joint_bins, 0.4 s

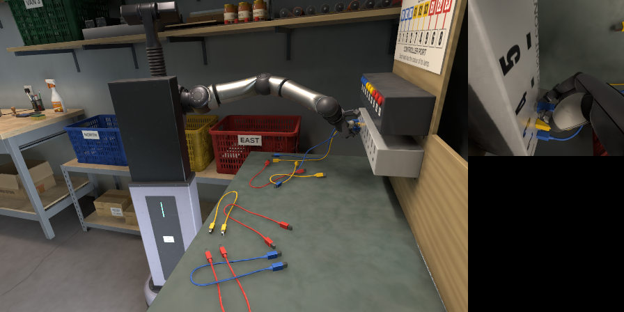R joints 148 75 -123 60 117 -78 91, -16 -791 186, 55 -83 -7, 7 13 -99, 0, tips 5 35 101, 13 53 106, 6 38 54, -8 36 48. Torso joints 735. Base. Camera -1060 -458 521, 91 14 -39, 12 -99 -7

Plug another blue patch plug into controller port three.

127 122 133 139 125 127 121 48 129 112 132 125 143 133 127 128 133 128 127 131 128 128 128 128
